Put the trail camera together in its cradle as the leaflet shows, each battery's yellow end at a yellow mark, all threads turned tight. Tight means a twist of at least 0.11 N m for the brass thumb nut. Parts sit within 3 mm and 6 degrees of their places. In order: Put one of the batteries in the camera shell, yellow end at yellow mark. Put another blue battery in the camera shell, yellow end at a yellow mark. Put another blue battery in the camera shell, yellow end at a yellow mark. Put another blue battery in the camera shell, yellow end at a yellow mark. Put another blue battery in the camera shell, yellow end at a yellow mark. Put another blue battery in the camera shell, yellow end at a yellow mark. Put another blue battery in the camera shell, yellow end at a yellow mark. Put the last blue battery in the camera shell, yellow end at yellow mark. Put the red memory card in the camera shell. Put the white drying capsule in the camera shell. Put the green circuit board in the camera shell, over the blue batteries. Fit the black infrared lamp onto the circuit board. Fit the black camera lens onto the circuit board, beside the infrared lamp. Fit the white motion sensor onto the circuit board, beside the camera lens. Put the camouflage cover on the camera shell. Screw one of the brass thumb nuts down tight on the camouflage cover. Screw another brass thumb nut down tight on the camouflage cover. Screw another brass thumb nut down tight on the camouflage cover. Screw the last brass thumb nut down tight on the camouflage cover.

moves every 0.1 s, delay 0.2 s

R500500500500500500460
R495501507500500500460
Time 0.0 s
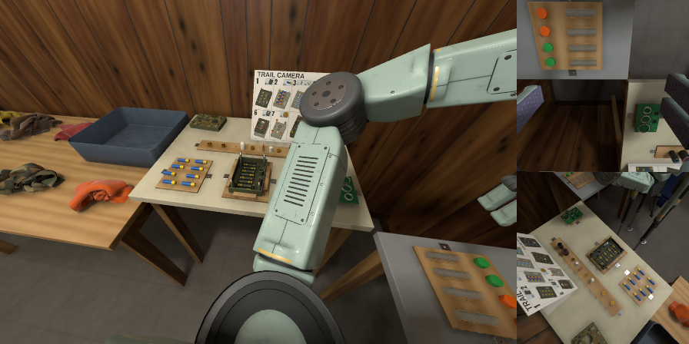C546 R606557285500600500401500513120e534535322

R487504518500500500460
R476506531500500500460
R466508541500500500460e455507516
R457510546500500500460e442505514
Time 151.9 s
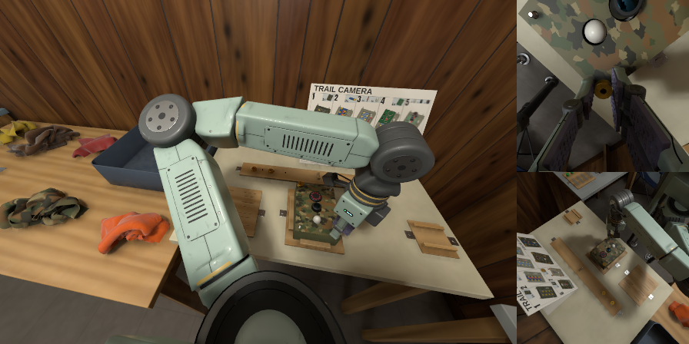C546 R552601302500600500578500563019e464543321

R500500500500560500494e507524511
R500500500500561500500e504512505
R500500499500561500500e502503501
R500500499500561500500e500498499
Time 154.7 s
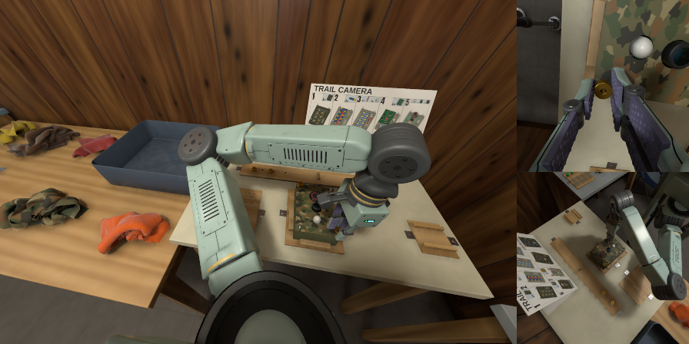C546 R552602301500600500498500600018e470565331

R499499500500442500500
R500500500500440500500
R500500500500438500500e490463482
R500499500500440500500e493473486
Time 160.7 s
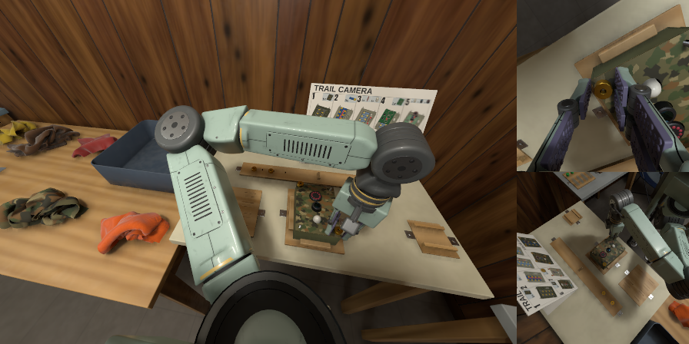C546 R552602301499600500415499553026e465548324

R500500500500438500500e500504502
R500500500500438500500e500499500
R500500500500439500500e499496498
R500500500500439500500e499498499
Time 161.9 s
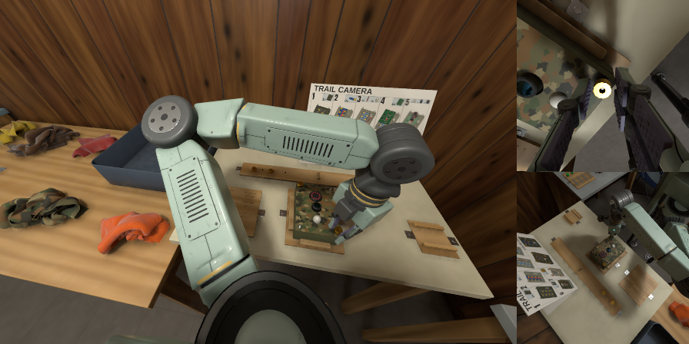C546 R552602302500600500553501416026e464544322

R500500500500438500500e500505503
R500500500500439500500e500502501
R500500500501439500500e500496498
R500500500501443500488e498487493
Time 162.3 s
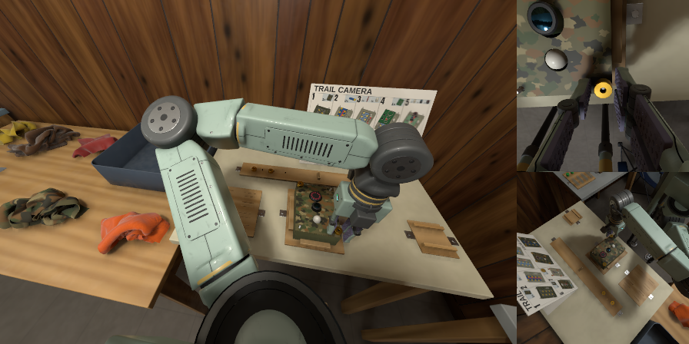C546 R552602302500600500599500490026e464545322

R500500500500465500500e498492495
R500500500500492500500e500505503
R500500500500524500500
R500500500499548500500
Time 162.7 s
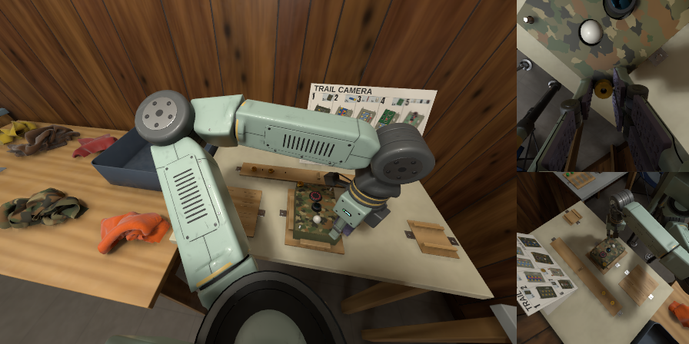C546 R552602302500600501580500560019e464541320

R500500500499560500494e509537518
R500500500500561500500
R500500500500561500500e504511505
R500500500500560500500e500499499
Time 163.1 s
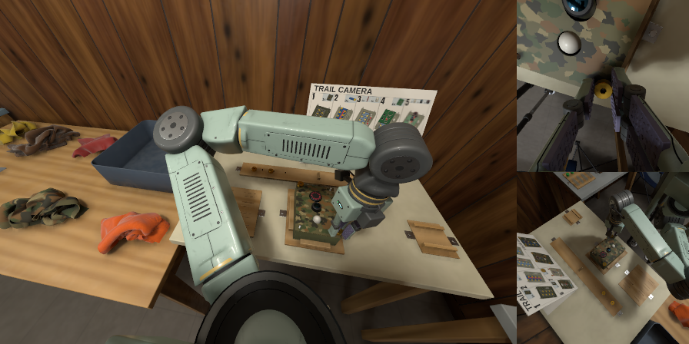C546 R552602302500600500600500508018e466553326

R500500499500562500500e500498499
R500500500500563500500e500498499
R500500500500561500500e500498499
R500500500500561500500e501503501
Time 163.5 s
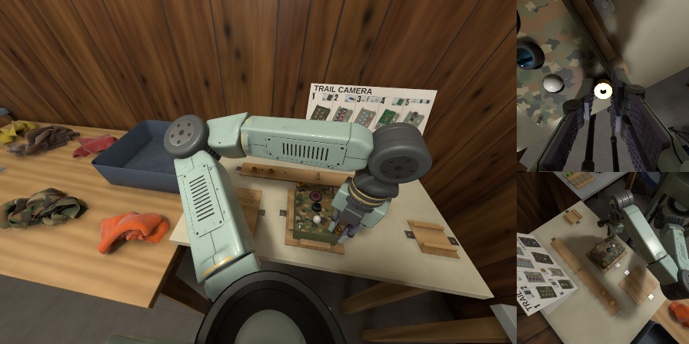C546 R552602302500600500568500427018e467556327

R500500500500560500500e501500500
R500500499500561500500e500497499
R500500499500561501500e501500501
R500500500500561501500e501501501
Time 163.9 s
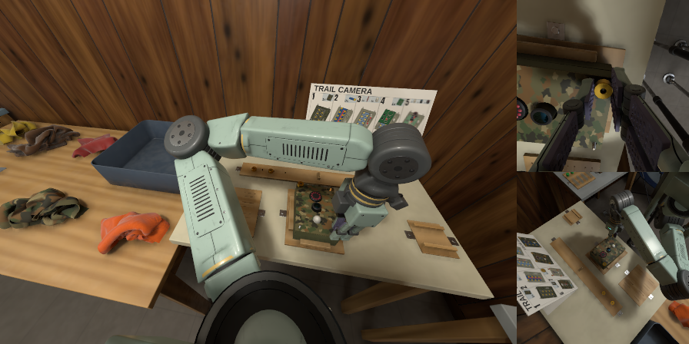C546 R552602302500600500486500401018e467556327

R500500500500562500500e499499499
R499500500500562500500e500504501
R499500500500561500500e501504501
R499500500500561501500e500499500
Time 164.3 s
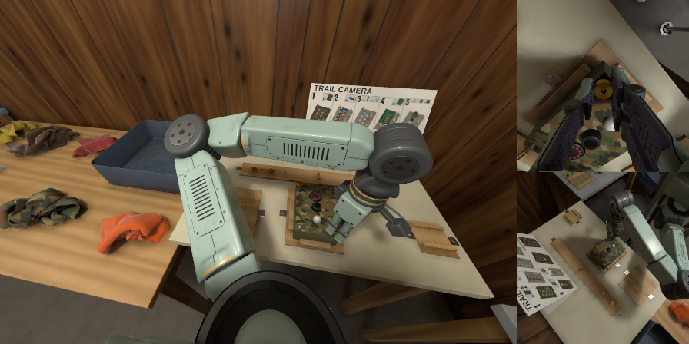C546 R552602302500600500414500449018e467556327

R499500500500562501500e501501501
R499500500500561501500e501501501
R499500500500561500500e499497498
R499500500500563500500e501502500
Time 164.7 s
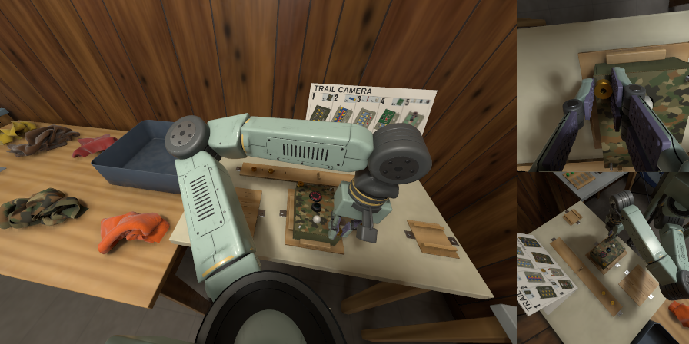C546 R552602302500600500407500536018e467557328

R499500500500562501500e502504502
R500500500500558501500e504510505
R500500500500537500500
R500500500500514500500
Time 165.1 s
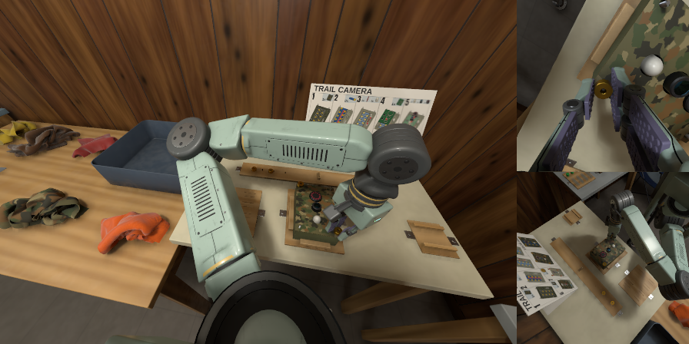C546 R552602301500600500469500595018e467558328

hold
hold
R500500500500475500510
R500500500500450500508e490471488
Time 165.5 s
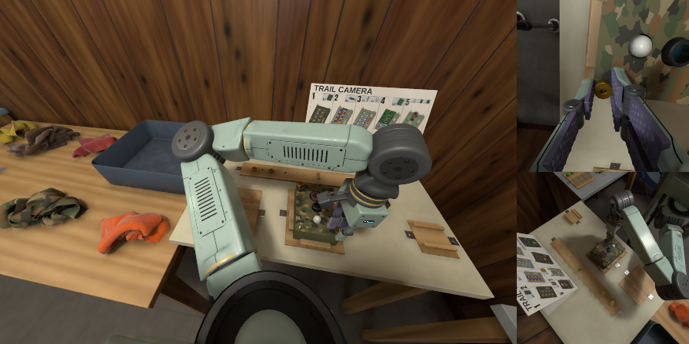C546 R552602301500600500502500600018e468561329

R500500500500440500500
R500499501500440500500
R500499501500440500500e494478489
R500500500500439499500e496488493
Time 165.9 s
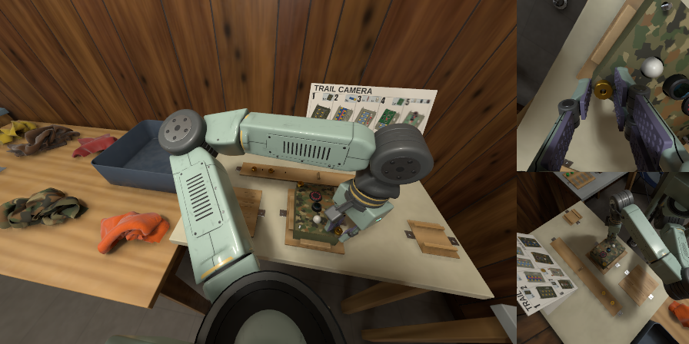C546 R552602301499600500446499584026e466551325

R500500500500438499500e497495496
R500500500500438500500e499500500
R500500500500440500500e500500500
R500500500500440500500e500500500
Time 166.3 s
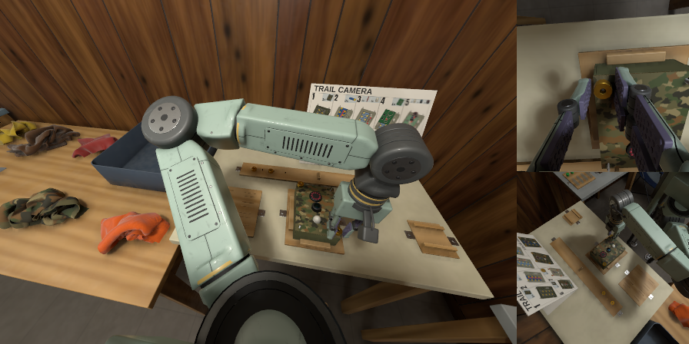C546 R552602302500600500401500511026e464544322

R500500500500439500500e499500500
R500500500500440500500e500502501
R500500500501440500500e500501501
R500500500501438500500e500501501
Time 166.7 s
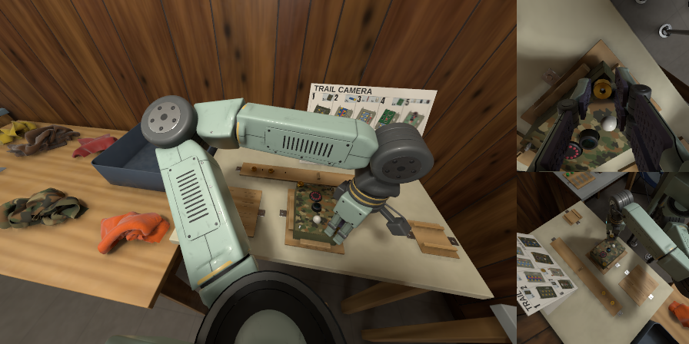C546 R552602302500600500430500429026e464544322

R500500500500439500500e499500500
R500500500500439500500e499502501
R500500500500439500500e499500500
R500500500500439500500e500500500
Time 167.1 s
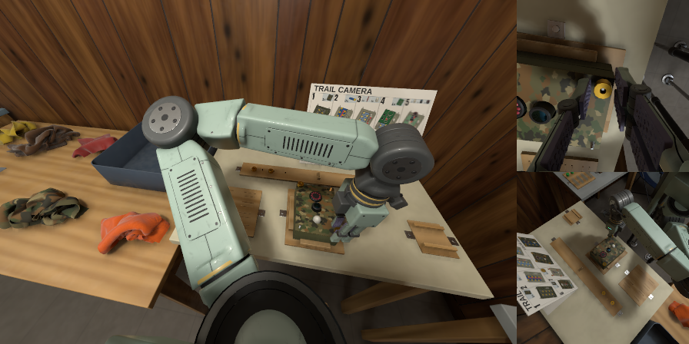C546 R552602302500600500511500401026e464544322

R500500500500440500500e499499499
R500500500501439500500e500502501
R500500500501438500500e500500500
R500500500500440500500e499496498
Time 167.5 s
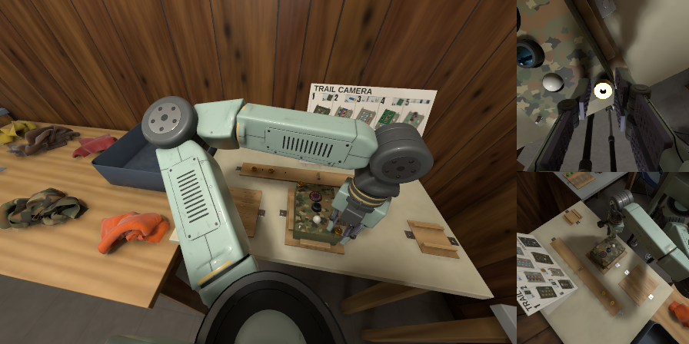C546 R552602302500600500584500446026e464544322

R500500500500438500500e499497499
R500500500500443500483e499492496
R500500500500466500500e499495497
R500500500500493500500e500506503
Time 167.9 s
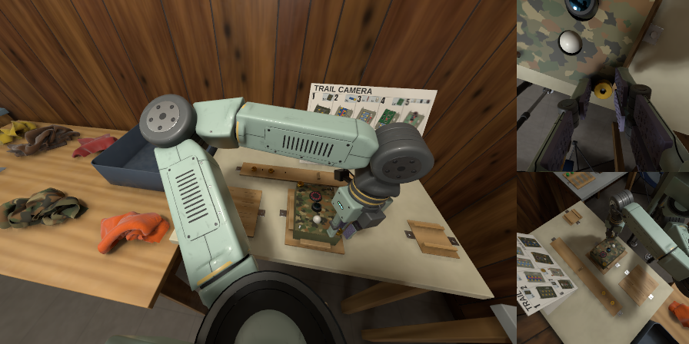C546 R552602302500600500594500533026e464544321

R500500500500523500500
R500500500500546500500e506530516
R500500500500557500500
R500500500500559500500e508528513
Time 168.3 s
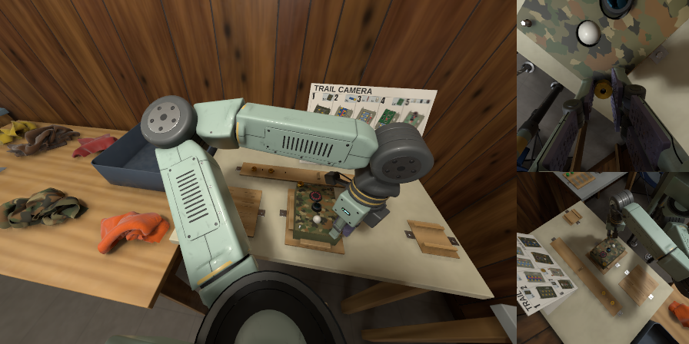C546 R552602302500600500588500548018e464545322

R500500500500558500500e503510504
R500500500500559500500e501501500
R500500499500560500500e500500500
R500500499500558501500e501500501
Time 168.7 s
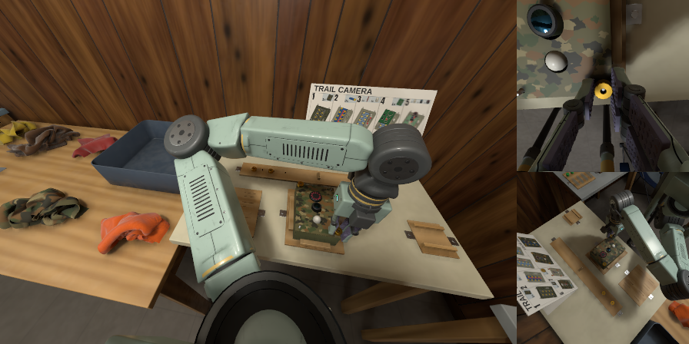C546 R552602302500600501594500467018e467556327

R500500499500558501500e502503502
R500500500499560501500e501501501
R500500500499560500500e499496498
R500500499500558500500e499497499
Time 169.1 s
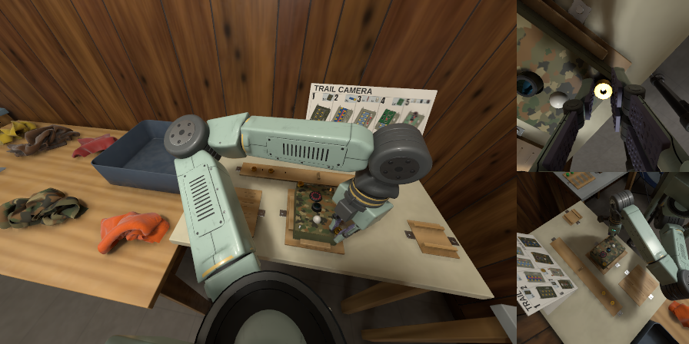C546 R552602302500600501536501407018e467556328

R500500499500559500500e500502501
R499500500500560500500e500502500
R499500500500560500500e500502500
R499500500500559500500e500499499
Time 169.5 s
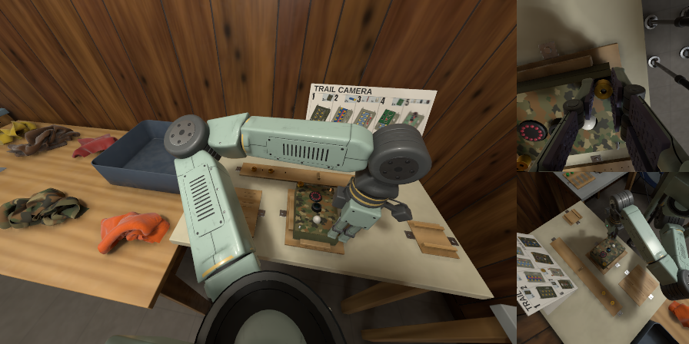C546 R552602302500600500453500412018e467556327

R499500500500558501500e500496499
R499500500500557501500e501501501
R499500500500550500500e499497498
R499500500500538500500e500498499
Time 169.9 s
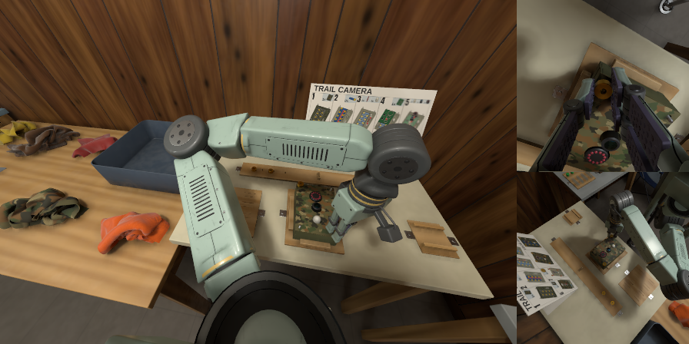C546 R552602301500600500402500478018e467556327

R499500500500528500500
R499500500500520501500
R499500500500513500500e502502500
R500500500500507500500
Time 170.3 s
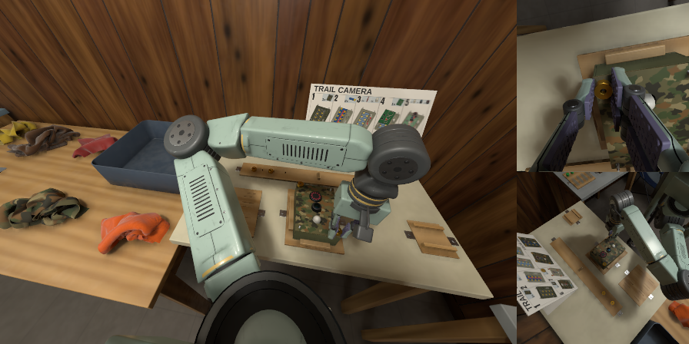C546 R552602301500600500407500536018e467557328

R500500500500504500500e498495498
R500500501500504500500e498493497
R500500501500504500500e498494497
R500500501500504500500e499496498
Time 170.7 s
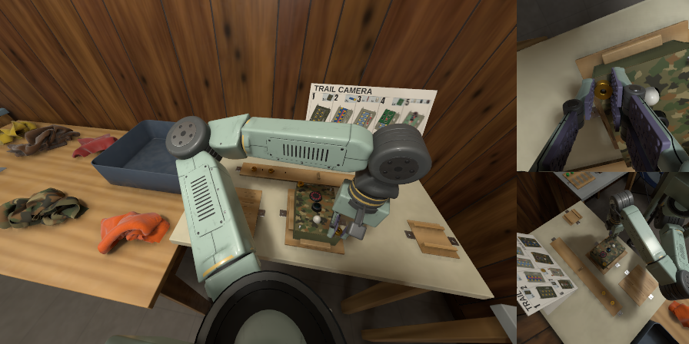C546 R552602301500600500412500548018e467557328

R500499500500504500500e500497499
R500499500501504500500
R499499500501504500500
R499499500500504500500
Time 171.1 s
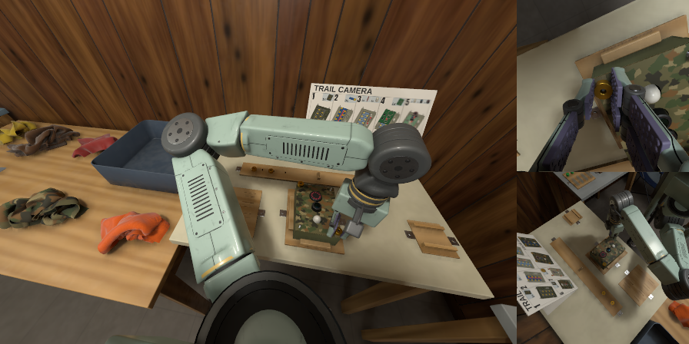C546 R552602301500600500415500553018e466555327

R499500500500504500500
R500500500500505501500
R500499500500509501500
R499499500500512500500
